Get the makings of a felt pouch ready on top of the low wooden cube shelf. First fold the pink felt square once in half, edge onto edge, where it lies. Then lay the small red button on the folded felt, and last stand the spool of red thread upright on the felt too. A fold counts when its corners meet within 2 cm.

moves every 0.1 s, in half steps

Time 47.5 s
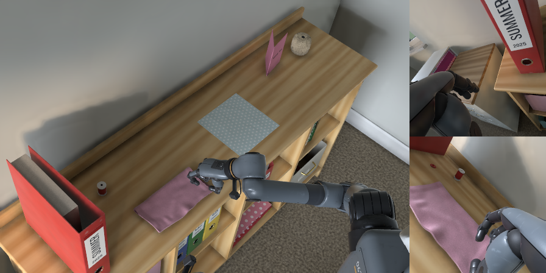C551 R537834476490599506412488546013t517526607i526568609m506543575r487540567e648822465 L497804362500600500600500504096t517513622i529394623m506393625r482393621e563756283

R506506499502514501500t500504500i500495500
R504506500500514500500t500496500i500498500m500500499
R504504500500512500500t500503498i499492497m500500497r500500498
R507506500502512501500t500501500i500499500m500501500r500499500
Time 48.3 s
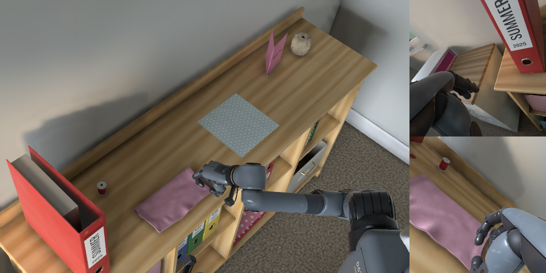C551 R539836476489599509423486562007t518529607i525562608m506544575r487541566e648825461 L497804362500600500600500504096t517513622i529394623m506393625r482393621e563756283

R506504499500512500500r500499501
R506506501502512501500i500501500
R504512500502512501500
R504518498500510500500
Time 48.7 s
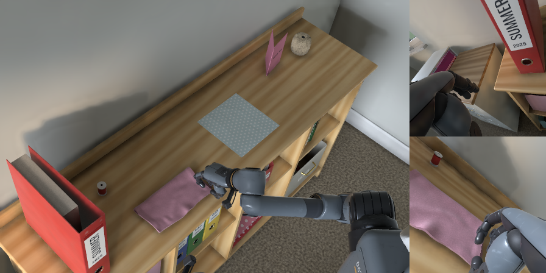C551 R540838476489599511430485569008t517529607i526564609m506544575r487540567e647827459 L497804362500600500600500504096t517513622i529394623m506393625r482393621e563756283

R503528499500506500500
R502534501
R502532501500502500500e511498497
R500524500
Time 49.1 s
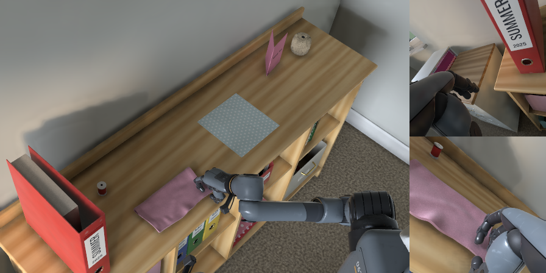C551 R540845477490599511431485571008t517529607i526564609m506544575r487540567e649827457 L497804362500600500600500504096t517513622i529394623m506393625r482393621e563756283

R500516500
R501510498
hold
hold
R499504502t500502500i500498500
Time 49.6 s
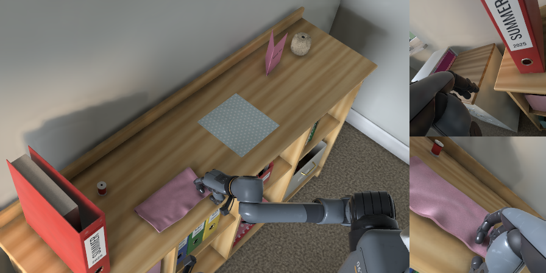C551 R540846476489599511432485571008t518529607i526564609m506544575r487540567e650827457 L497804362500600500600500504096t517513622i529394623m506393625r482393621e563756283

R498504503t500501500r500500499
R497502505t500504499i500496499m500500498r500500498
R497502505t501504499i500496499m500500497r500500497
R497502505t501506498i500495498m500500497r500500497
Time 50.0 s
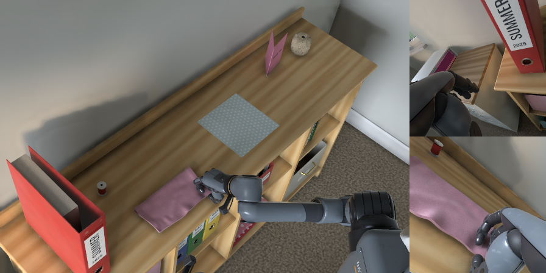C551 R540846477489599511431485571003t518532607i525561607m506544573r487540565e649827457 L497804362500600500600500504096t517513622i529394623m506393625r482393621e563756283

R495500504t501506498i500495498m500500497r500500497
Rm500500497r500500497
R498498503t500504499i500497500m500500497r500500497
Rt500504499i500497500m500500497r500500497
